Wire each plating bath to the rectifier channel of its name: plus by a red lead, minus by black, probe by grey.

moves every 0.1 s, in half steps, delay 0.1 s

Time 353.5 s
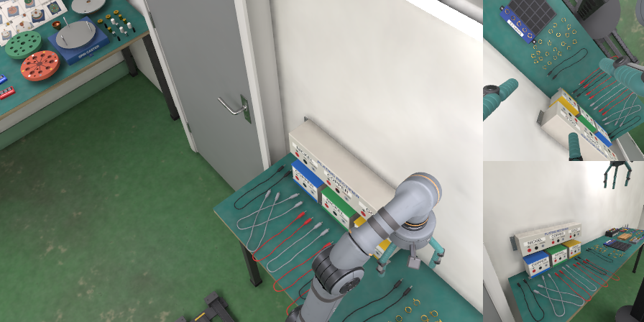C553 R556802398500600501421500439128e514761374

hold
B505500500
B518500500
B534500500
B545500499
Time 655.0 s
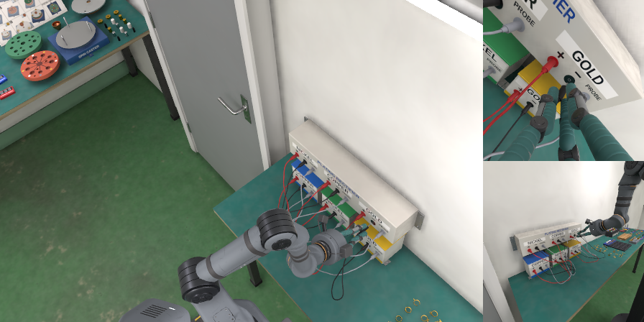C553 R544883461568548556538412530015e480790416

hold
hold
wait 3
R502500502
R504500504500498500500
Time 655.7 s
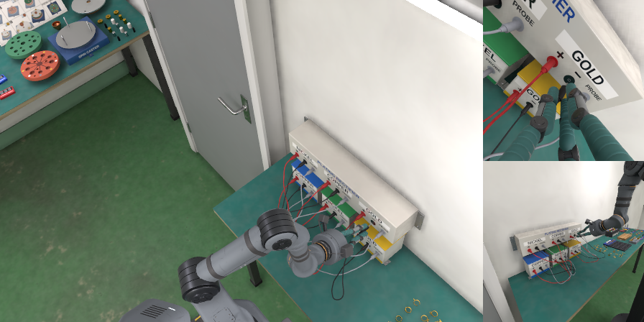C553 R544883461568548556538412530015e480790416

R508500506
R508500506
R508500508
R508500508
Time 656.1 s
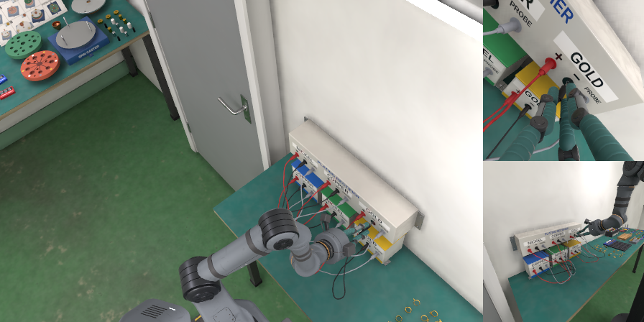C553 R546883462567548556537412530015e481791416

R510500506
R510500508502500498500
R512498508
R514498510500500496500
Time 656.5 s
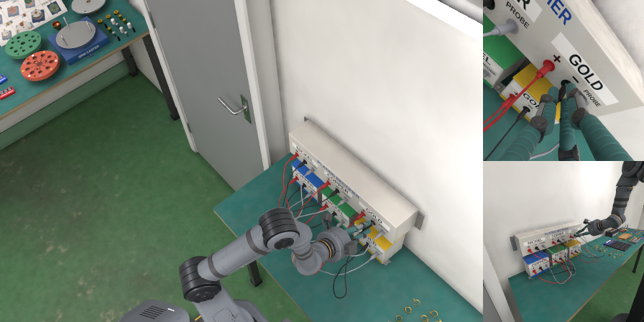C553 R547883463567548556537412530015e482791417

R516498512
R516496512502500496500
R520496516
R522496518504498494500
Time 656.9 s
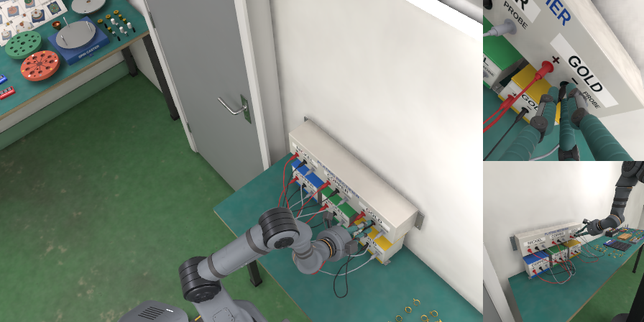C553 R548883464567548556537412530015e482791418

R526494520504498492500
R526494520
R504502502500500500500
hold
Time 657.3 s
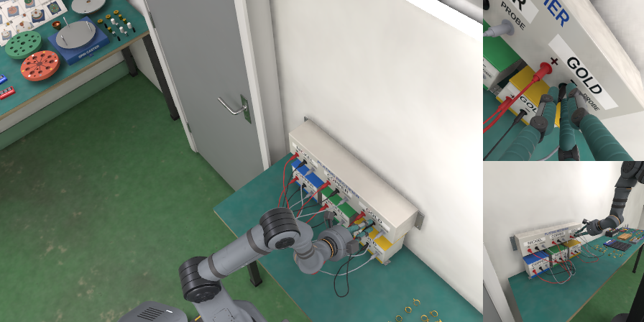C553 R549883464568547557536412530015e483792418

hold
hold
hold
hold
